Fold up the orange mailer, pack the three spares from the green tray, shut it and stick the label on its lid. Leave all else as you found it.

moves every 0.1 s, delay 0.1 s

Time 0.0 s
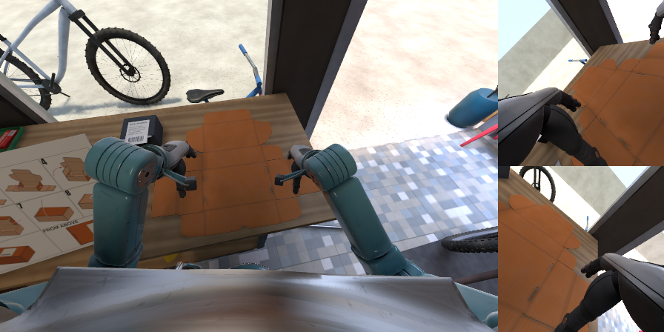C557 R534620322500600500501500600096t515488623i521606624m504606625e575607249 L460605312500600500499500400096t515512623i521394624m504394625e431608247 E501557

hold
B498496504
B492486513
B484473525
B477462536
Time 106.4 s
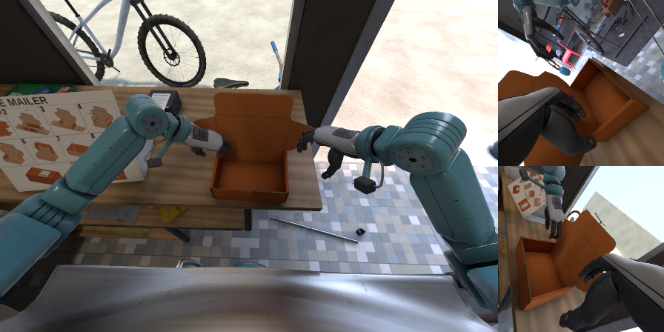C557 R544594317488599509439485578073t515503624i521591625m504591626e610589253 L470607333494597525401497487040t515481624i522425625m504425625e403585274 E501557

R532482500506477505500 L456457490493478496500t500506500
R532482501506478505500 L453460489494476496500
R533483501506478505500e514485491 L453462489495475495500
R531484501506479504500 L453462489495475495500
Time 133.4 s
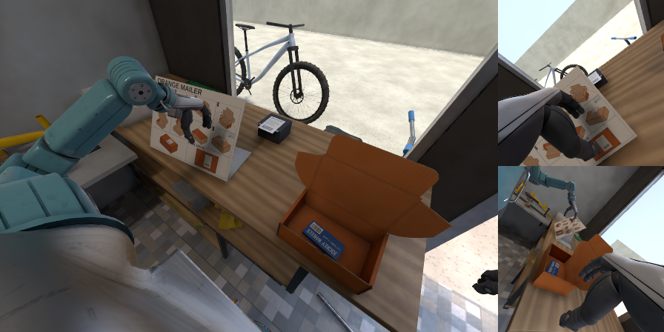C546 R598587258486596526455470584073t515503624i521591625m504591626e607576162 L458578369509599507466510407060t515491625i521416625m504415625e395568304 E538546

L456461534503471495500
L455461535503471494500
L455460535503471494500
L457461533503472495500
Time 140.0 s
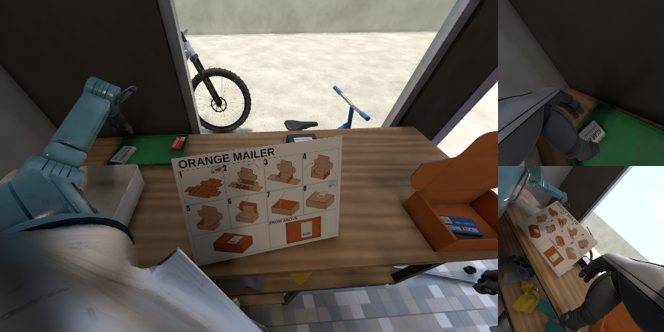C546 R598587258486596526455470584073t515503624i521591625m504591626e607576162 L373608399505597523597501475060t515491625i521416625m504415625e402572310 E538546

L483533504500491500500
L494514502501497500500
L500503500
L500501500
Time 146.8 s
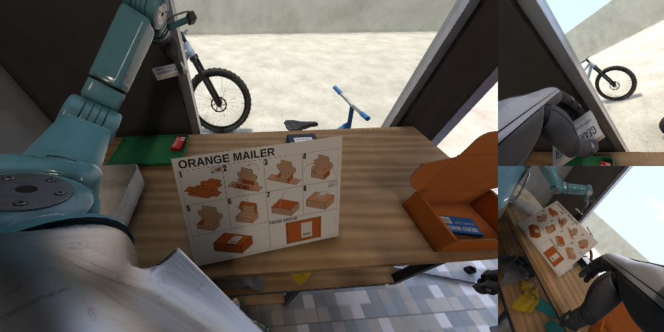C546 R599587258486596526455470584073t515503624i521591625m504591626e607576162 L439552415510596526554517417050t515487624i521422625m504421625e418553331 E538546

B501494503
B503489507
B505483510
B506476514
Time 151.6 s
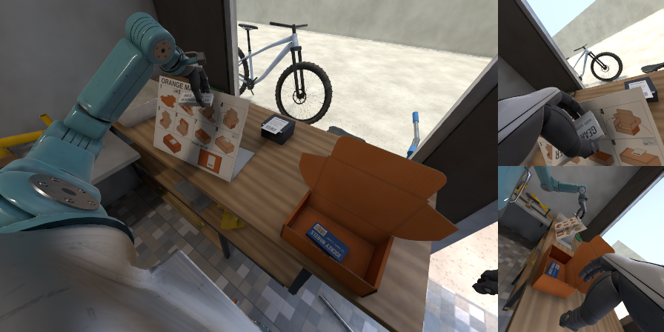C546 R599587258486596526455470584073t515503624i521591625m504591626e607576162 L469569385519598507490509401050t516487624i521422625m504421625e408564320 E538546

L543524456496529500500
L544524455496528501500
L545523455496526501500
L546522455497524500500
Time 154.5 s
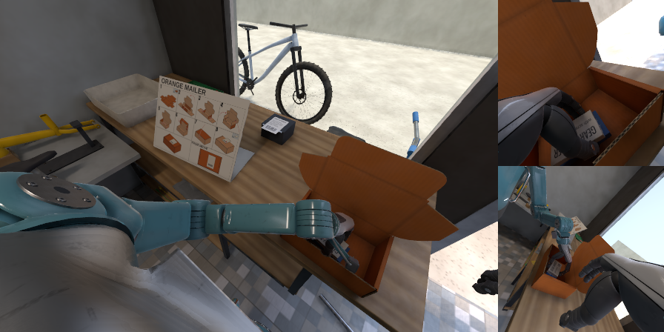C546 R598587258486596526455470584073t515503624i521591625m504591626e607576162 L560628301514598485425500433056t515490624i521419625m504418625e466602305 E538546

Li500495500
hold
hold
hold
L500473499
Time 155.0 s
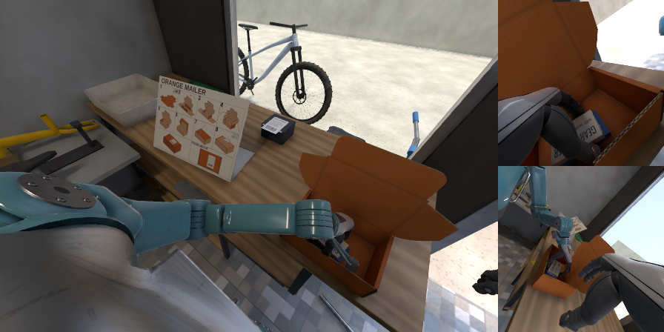C546 R599587258486596526455470584073t515503624i521591625m504591626e607576162 L560628301514598485425500433066t515494624i521413625m504413625e466602305 E538546

L497447500t501497500i500503500m500503500e516487514
L487440506t501495500i500505500m500505500
L474450516i500505500m500505500
L461464526t500495500i500504500m500504500
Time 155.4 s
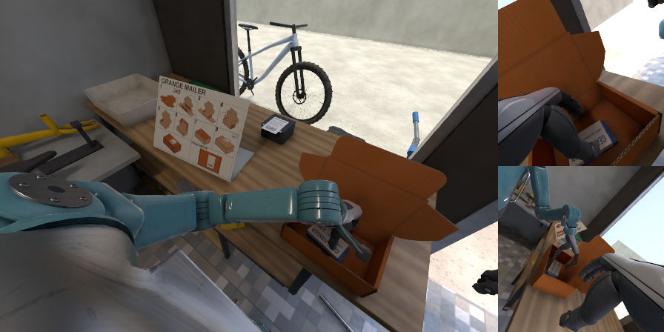C546 R598587258486596526455470584073t515503624i521591625m504591626e607576162 L557609303514598485426500433059t515491624i521417625m504416625e468596311 E538546

L452477534m500501500
L448483537500499500500t500499500m500502500
L447484537t500498500i500502500
L447484537t500499500i500501500
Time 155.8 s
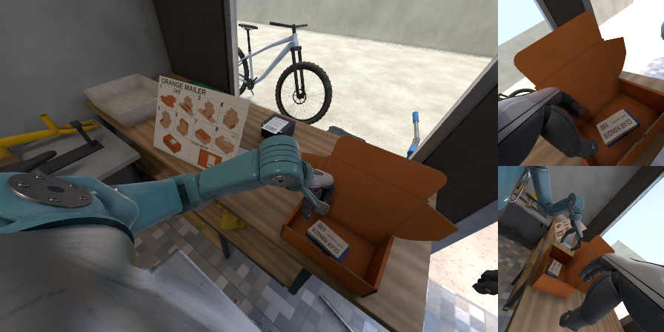C546 R599587258486595526455470584073t515503624i521591625m504591626e607576162 L537599317515598485426501433053t515487624i521420625m504419625e448592318 E538546

L448484537i500499500
L448484537500498500500i500499500
L448483538499496500500
L449481538499493499500
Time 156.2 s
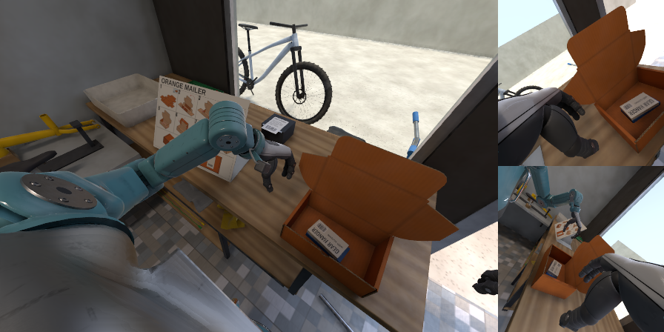C546 R599587258486595526455470584073t515503624i521591625m504591626e607576162 L514592332516598485427501431052t515486624i521420625m504420625e424582319 E538546

L450480538500490498500
L451478538500486497500t500501500
L451477538499483496500
L451476538499479495500e481497484
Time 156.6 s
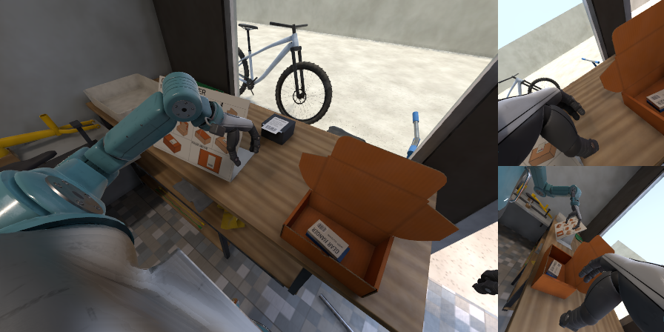C546 R599587258486595526455470584073t515503624i521591625m504591626e607576162 L493583348522597487440503420052t515487624i521420625m504420625e406573314 E538546

L452475539499476495500e490503488
L453474539499474494500
L454474538499473494500
L455475537499473494500
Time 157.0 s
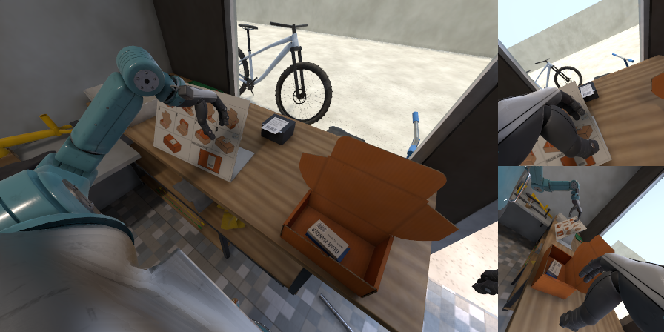C546 R599587258486596526455470584073t515503624i521591625m504591626e607576162 L473572364534594495470505405052t515487624i521420625m504420625e403574310 E538546

L455474537500473494500
L455474537499473494500
L456475537499472494500
L456475537499472493500
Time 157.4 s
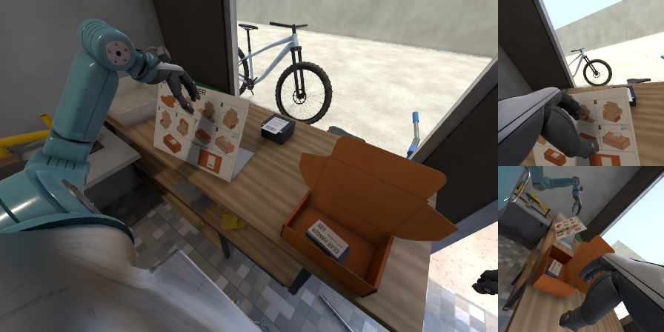C546 R599587258486596526455470584073t515503624i521591625m504591626e607576162 L454561380542591508509504400052t515487624i521420625m504420625e402569312 E538546

L458476535499474494500
L473485522500483496500
L490495508
hold
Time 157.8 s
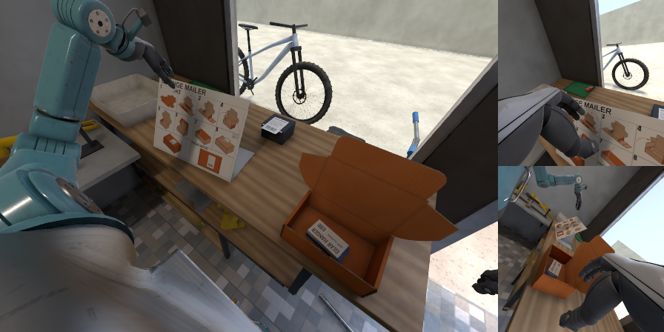C546 R599587258486596526455470584073t515503624i521591625m504591626e607576162 L440553391545587520538502407052t515487624i521420625m504420625e401563314 E538546

L501500500
hold
B500502499
B499506497
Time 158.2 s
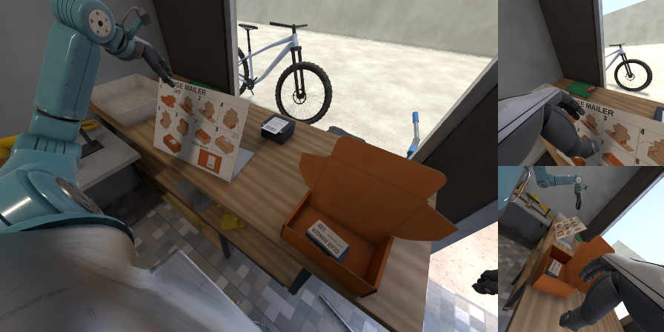C546 R599587258486596526455470584073t515503624i521591625m504591626e607576162 L440553391544587520538502408052t515487624i521420625m504420625e401563315 E538546

B497511493
B495518489
B494524486
B494530483
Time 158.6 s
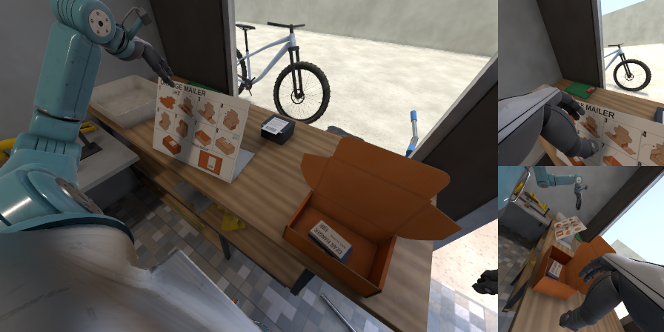C546 R598587258486595526455470584073t515503624i521591625m504591626e605576163 L440553391544587520538502408052t515487624i521420625m504420625e400563316 E538546

B493535480
B491540476
B490545473
B489549471
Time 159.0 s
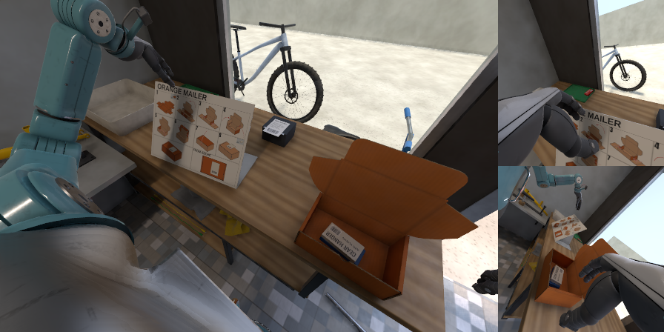C546 R598587258486595526455470584073t515503624i521591625m504591626e604576162 L440553391544587520538502408052t515487624i521420625m504420625e399563317 E538546

B488553469
B488557466
B488561464
B487564463
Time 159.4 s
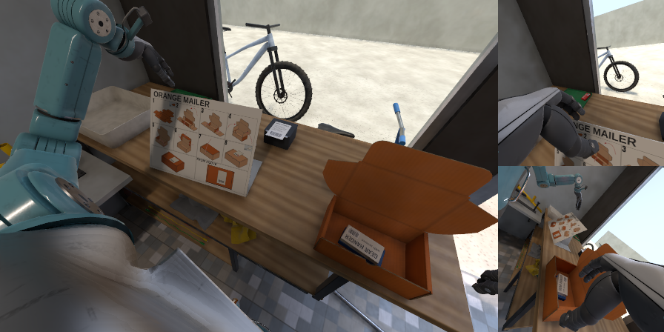C546 R599587258486595526455470584073t515503624i521591625m504591626e603576162 L440553391544587520538502408052t515487624i521420625m504420625e399563318 E538546

B486566462
B486567460
B486568459
B486569459
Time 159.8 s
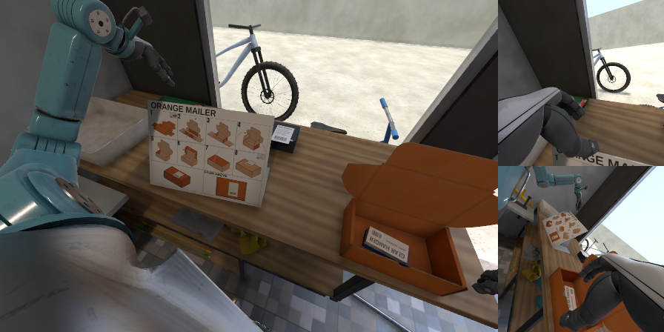C546 R599587258486595526455470584073t515503624i521591625m504591626e603576162 L441553391544587520538502408052t515487624i521420625m504420625e399563318 E538546

B486570459
B486570459
B486569460
B486567461
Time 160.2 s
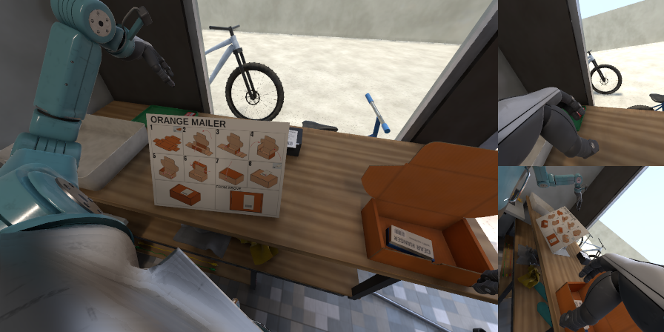C546 R599587258486595526455470584073t515503624i521591625m504591626e603576162 L441553391544587520538502408052t515487624i521420625m504420625e399563318 E538546

B487565462
B487563463
B487560464
B488556466
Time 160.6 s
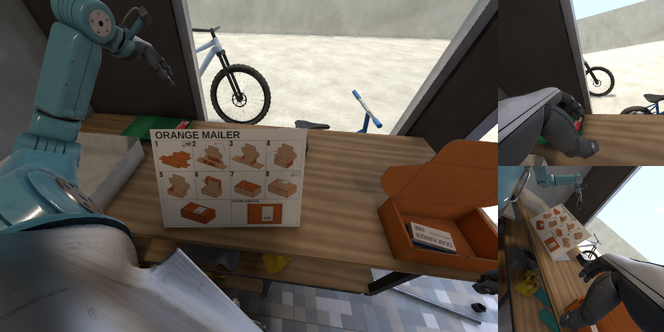C546 R599587258486596526455470584073t515503624i521591625m504591626e604576162 L441553391544587520538502408052t515487624i521420625m504420625e400563317 E538546

B489552469
B490548472
B490544474
B491539477
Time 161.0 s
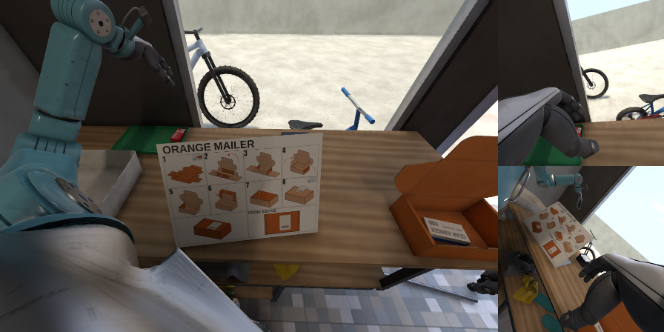C546 R599587258486596526455470584073t515503624i521591625m504591626e605576162 L441553391544587520538502408052t515487624i521420625m504420625e400563316 E538546

B492534480
B494528483
B495522487
B496517490
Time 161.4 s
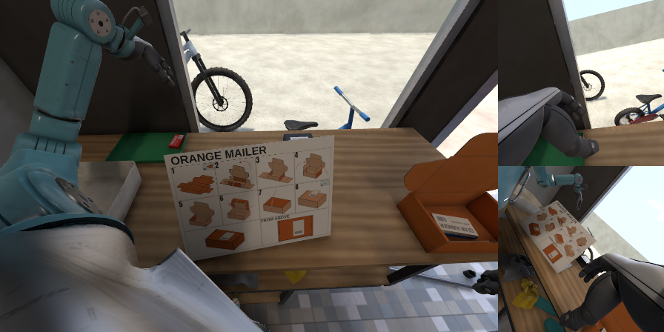C546 R599587258486596526455470584073t515503624i521591625m504591626e606576162 L441553391544587520538502407052t515487624i521420625m504420625e401563315 E538546

B497511494
B499505497
hold
hold
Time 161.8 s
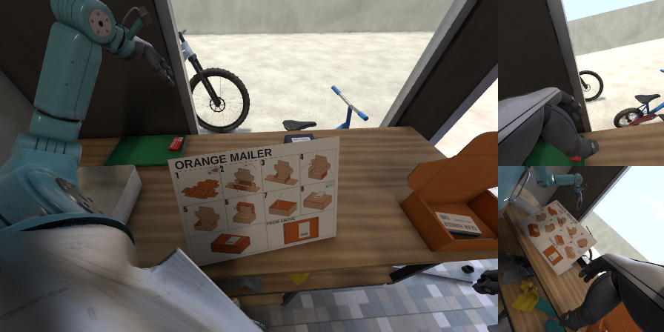C546 R599587258486596526455470584073t515503624i521591625m504591626e608576162 L441553391544587520538502407052t515487624i521420625m504420625e401563314 E538546

hold
hold
hold
hold
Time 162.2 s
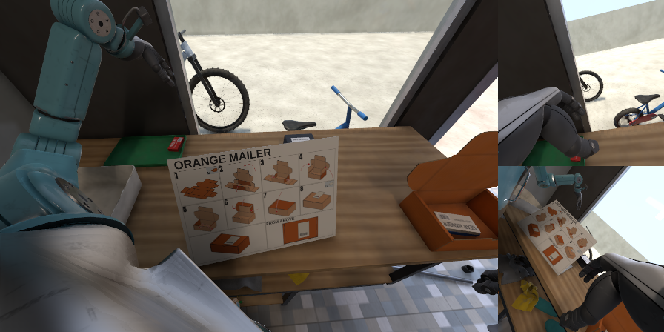C546 R599587258486596526455470584073t515503624i521591625m504591626e607576162 L441553391544587520538502408052t515487624i521420625m504420625e401563314 E538546

L492520506497489502500
L484540512494478504500
L481550515493474505500
L481549515493474505500
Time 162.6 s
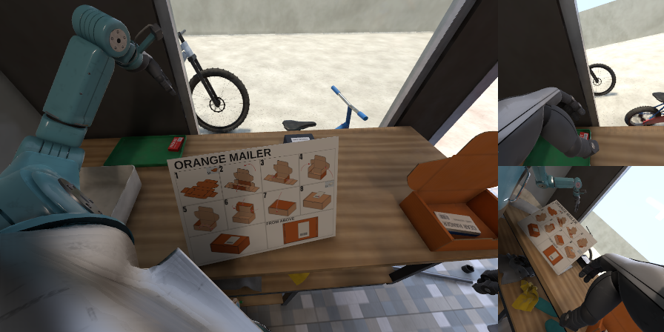C546 R599587258486596526455470584073t515503624i521591625m504591626e607576162 L435566395535591524559498420052t515487624i521420625m504420625e401566313 E538546

L480549515492473505500
L480549515493473505500
L480549515493473505500
L481549516493474505500
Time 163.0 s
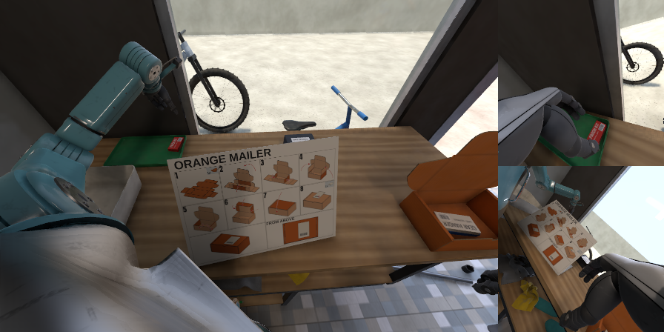C546 R599587258486596526455470584073t515503624i521591625m504591626e607576162 L426588402519595524586496449052t515487624i521420625m504420625e405566317 E538546

L481549516493474505500
L482551515493474505500
L484555514493477505500
L488556512495482504500
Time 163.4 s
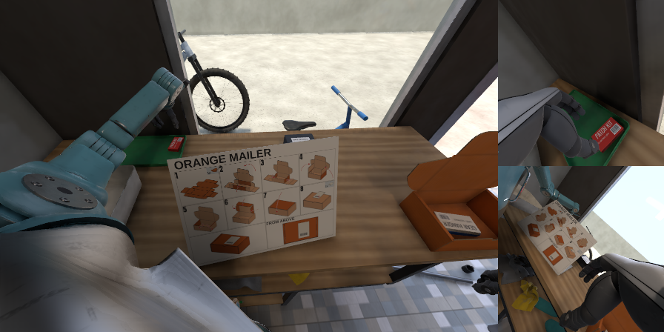C546 R599587258486596526455470584073t515503624i521591625m504591626e607576162 L417610408505598518599498484052t515487624i521420625m504420625e420571325 E538546

L494540506497490502500
L498519502
L500505500
hold
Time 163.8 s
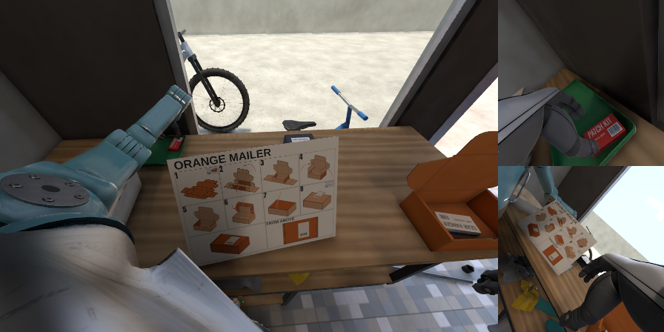C546 R599587258486596526455470584073t515503624i521591625m504591626e607576162 L415620409501599515600500493052t515487624i521420625m504420625e427572328 E538546

hold
hold
hold
L499515499
L499528499
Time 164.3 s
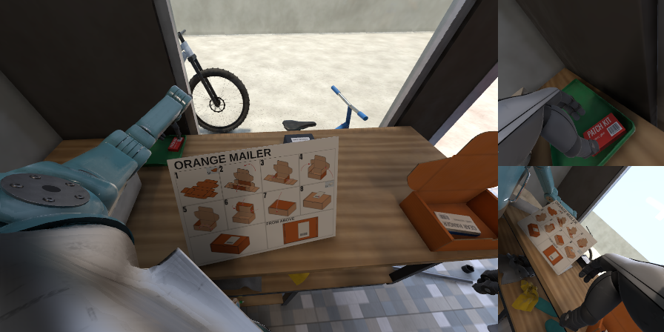C546 R599587258486596526455470584073t515503624i521591625m504591626e607576162 L415622409501599515600500493052t515487624i521420625m504420625e428573328 E538546

L500527499
L500516499
L499507499
hold
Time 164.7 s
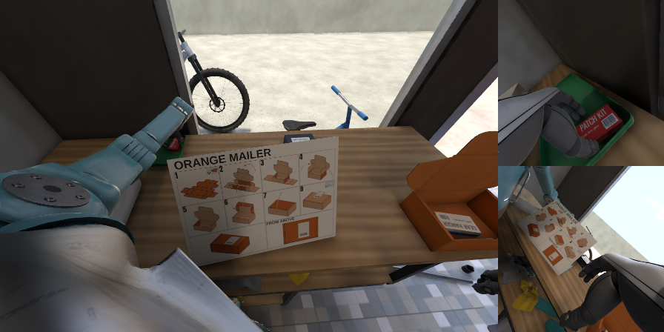C546 R599587258486596526455470584073t515503624i521591625m504591626e607576162 L415630409501599515600500493052t515487624i521420625m504420625e430575327 E538546

L498501501
L496501501
L496500501
L498500500
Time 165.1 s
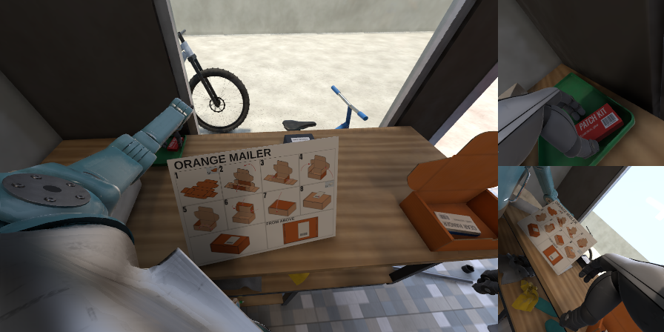C546 R599587258486596526455470584073t515503624i521591625m504591626e607576162 L414631409501599515600500493053t515487624i521420625m504420625e430575327 E538546

L501502500
L502504500
L502505500
L501505500
